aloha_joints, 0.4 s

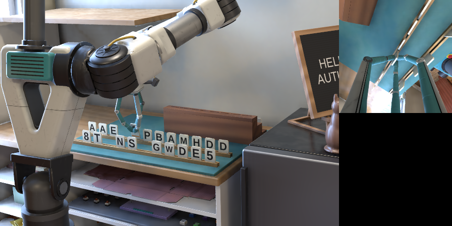R joints 120 24 -115 108 -87 62 85, 518 31 62, 19 10 -98, -98 6 -19, 0, tips 0 -7 199, 3 4 199, -5 4 198. Torso joints 231. Base. Camera -1032 -938 615, 85 46 -27, 46 -89 -5
[2.096, 0.417, -2.005, 1.878, -1.513, 1.079, 1.476, 0.00, 0.000, -0.007, 0.199, 0.003, 0.004, 0.199, -0.005, 0.004, 0.198, 0.231, 0.000, 0.000, 0.000]

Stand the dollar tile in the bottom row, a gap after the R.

[2.183, 0.456, -1.951, 1.927, -1.453, 1.168, 1.116, 0.08, 0.000, 0.010, 0.193, -0.013, -0.011, 0.190, 0.010, -0.009, 0.190, 0.231, 0.000, 0.000, 0.000]
